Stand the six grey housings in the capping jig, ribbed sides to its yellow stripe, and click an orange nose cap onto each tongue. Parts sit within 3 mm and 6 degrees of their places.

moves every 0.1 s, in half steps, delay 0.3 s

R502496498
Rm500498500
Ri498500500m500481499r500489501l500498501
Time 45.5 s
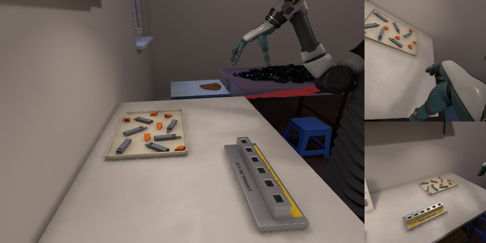C526 R561537446500600500405500531096t515488623i521606624m504606625r487607622l472604602e631552434

Ri496500500m500456485r500458494l502476507
Ri495500500m502445462r502437467l506446496
Rm502460457r503451448l507440468
Ri498500500m502484470l505463455
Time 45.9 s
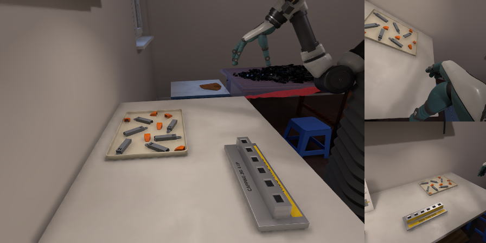C526 R561537446500600500405500531096t515488623i520606624m504593625r487599622l472602604e631552435

Rm501496487l501490465
Rm500499494l500500486
Rm500500496r500500495l500501494
Rm500500497 B500500502
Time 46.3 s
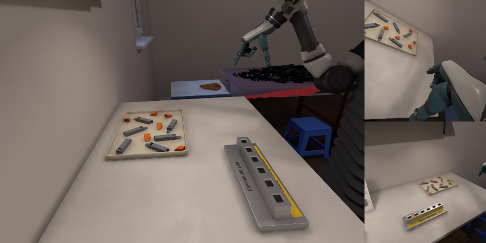C526 R561537447500600500405500532071t515488623i516605624m506544580r490540572l479538570e631552435

B501500508
B502499517
R500498496 B503499525
B504498533
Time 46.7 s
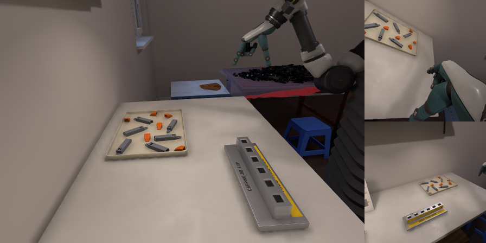C526 R561537446500600500405500531072t515488623i515606624m506544575r490540567l479539560e631552434

B505498541
B505498549
B506498555
B507498561
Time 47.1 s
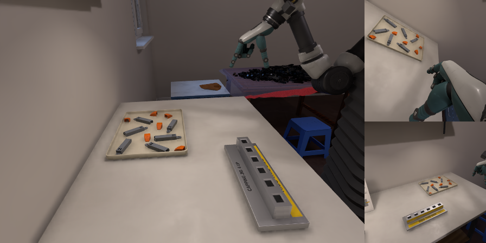C526 R556537437500600500403500523072t515488623i515606624m506543574r490540566l479539560e628552432

B508497567
B508497572
B509497576
B509497579
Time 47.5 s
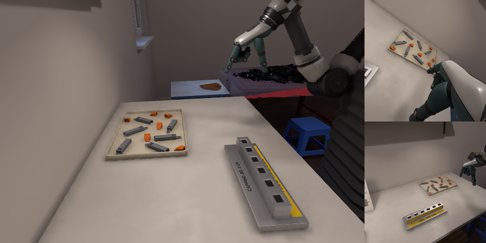C526 R548537418500600500400500507072t515488623i515606624m506543574r490540566l479539560e620552425

B509497583
B510497585
B510497586
B510496585
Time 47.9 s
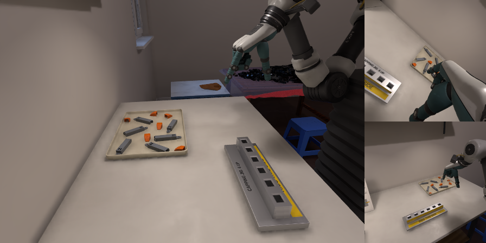C526 R543537391500600500401500484072t515488623i515606624m506543574r490540566l479539560e612552414

B510496586
B510497583
B509497581
B508497577
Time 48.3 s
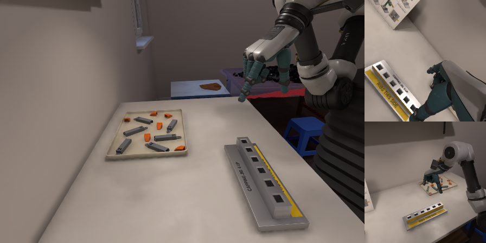C526 R544537360500600500408500460072t515488623i515606624m506543574r490540566l479539560e606552400

B508497573
B508497569
B508497563
B507498557
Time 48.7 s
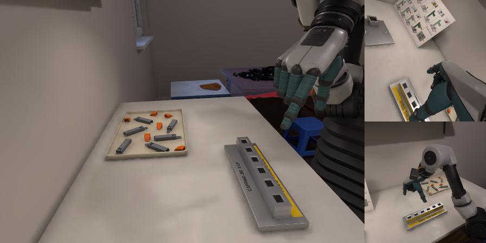C526 R553537332500600500420500440072t515488623i515606624m506543574r490540566l479539560e603552385

B506498550
B504498543
B504499535
B503499527
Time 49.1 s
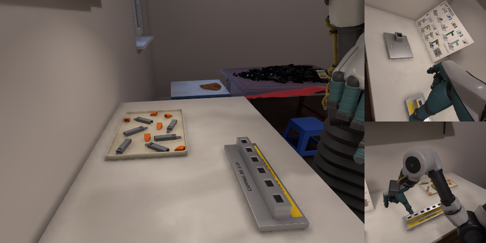C526 R563537312500600500432500426072t515488623i515606624m506543574r490540566l479539560e603552373

B502499519
B501499511
hold
hold
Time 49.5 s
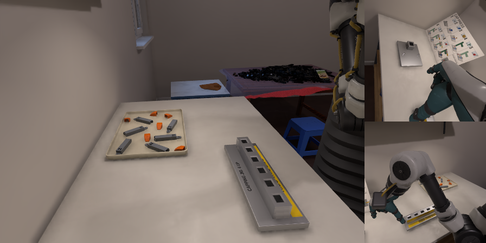C526 R571537303500600500440500420072t515488623i515606624m506543574r490540566l479539560e605552366

hold
hold
hold
R500498500500500502500
R490500500500500504500
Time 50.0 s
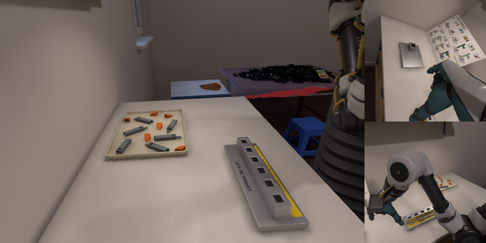C526 R572537302500600500441500419072t515488623i515606624m506543574r490540566l479539560e605552365

R478502503502502510500
R462504503505504516500
R448508504505504522500
R432508506507504530500
R418508511509504536500
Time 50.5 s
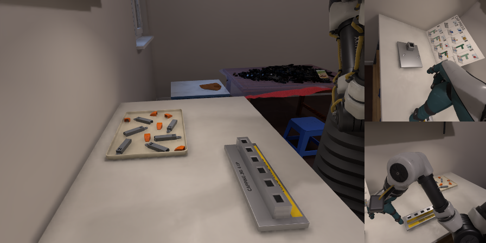C526 R569538302497600501440499420072t515488623i515606624m506543574r490540566l479539560e604552366

R406506517511506542500
R395502523515506546500
R387496530522504551500
R377488538526504557500
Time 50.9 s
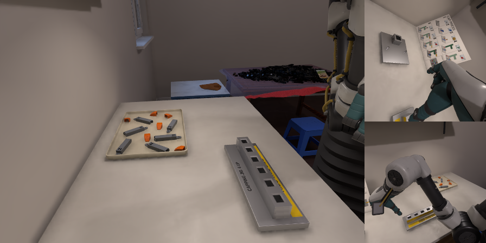C526 R554540303478597506439491421072t515488623i515606624m506543574r490540566l479539560e600554369

R373480544532504563500
R374470552538504567500
R378458556544502569500
R382446558550502572500
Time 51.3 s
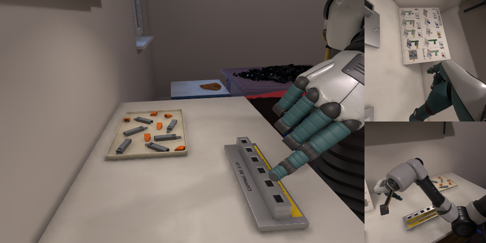C526 R533540308451585517441482421072t515488623i515606624m506543574r490540566l479539560e592556375

R390438558556502574500
R398438561566502574500
R408442563574502574500
R420446557580502571500
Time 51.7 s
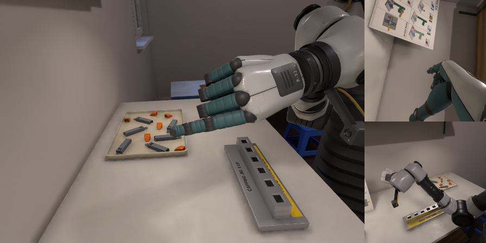C526 R502530321417540540450479416072t515488623i515606624m506543574r490540566l479539560e583557384

R432448548586502569500
R445452536588500567500
R457462525590500565500
R467474517590498563500
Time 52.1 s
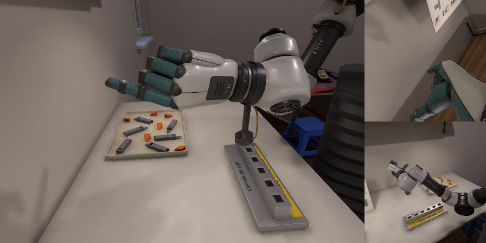C526 R483518332413480545455495411072t515488623i515606624m506543574r490540566l479539560e572557398

R474486513590498559500
R478500511588498555500
R480512511588498553500
R482526513586496547500
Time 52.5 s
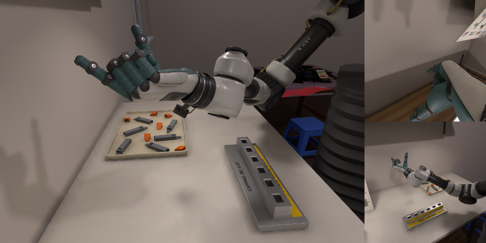C526 R472507338442419507447531421072t515488623i515606624m506543574r490540566l479539560e563552415

R483532517581496543500
R483538523575496538500
R483540527571494534500
R485540532567494530500
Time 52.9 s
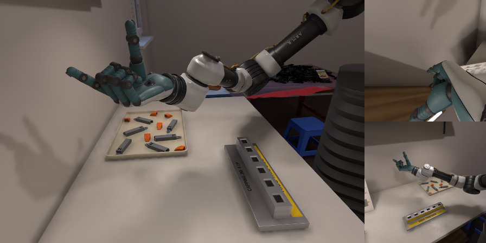C526 R468510338476416452432550447072t515488623i515606624m506543574r490540566l479539560e556545429

R487536534559494526500
R487534536553496522500
R489528534545496519500
R491522532538496515500
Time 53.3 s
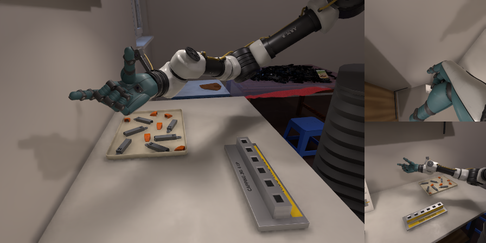C526 R465520342497447415420552470072t515488623i515606624m506543574r490540566l479539560e551536439

R493516526530498511500
R497510520520498507500
R500504512512500504500
R502498506
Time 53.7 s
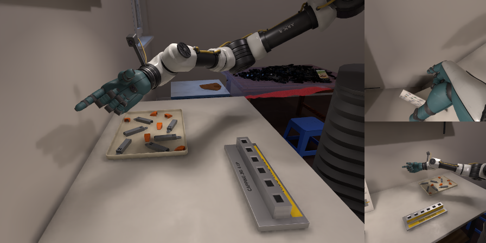C526 R462528348505475403414549484072t515488623i515606624m506543574r490540566l479539560e549530445

hold
hold
hold
hold
